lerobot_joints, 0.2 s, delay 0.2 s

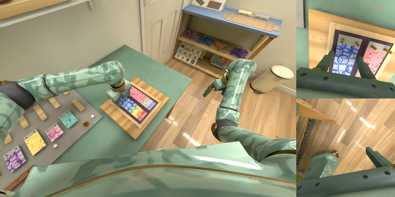R joints 29 14 26 92 113 159 82, 439 -457 15, 0 0 -100, 0 -100 0, 110. L joints 77 29 -87 106 104 -106 155, 431 97 57, 0 1 -100, 71 -71 0, 65. Torso joints 313. Base. Camera 143 -7 533, 51 -6 -86, -11 -99 0
{"right_j1.pos": 28.7, "right_j2.pos": 13.8, "right_j3.pos": 26.3, "right_j4.pos": 92.2, "right_j5.pos": 113.1, "right_j6.pos": 159.1, "right_j7.pos": 82.2, "right_grip.pos": 100, "left_j1.pos": 76.6, "left_j2.pos": 29.4, "left_j3.pos": -87.3, "left_j4.pos": 105.9, "left_j5.pos": 103.6, "left_j6.pos": -106.4, "left_j7.pos": 155.5, "left_grip.pos": 59, "t1.pos": 312.6, "forward.pos": 0.0, "left.pos": 0.0, "turn_left.pos": 0.0}

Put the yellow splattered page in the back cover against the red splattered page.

{"right_j1.pos": 28.7, "right_j2.pos": 13.8, "right_j3.pos": 26.3, "right_j4.pos": 92.3, "right_j5.pos": 113.1, "right_j6.pos": 159.1, "right_j7.pos": 82.2, "right_grip.pos": 100, "left_j1.pos": 78.5, "left_j2.pos": 29.9, "left_j3.pos": -87.3, "left_j4.pos": 107.1, "left_j5.pos": 105.8, "left_j6.pos": -107.4, "left_j7.pos": 156.5, "left_grip.pos": 59, "t1.pos": 312.6, "forward.pos": 0.1, "left.pos": -0.1, "turn_left.pos": 0.0}
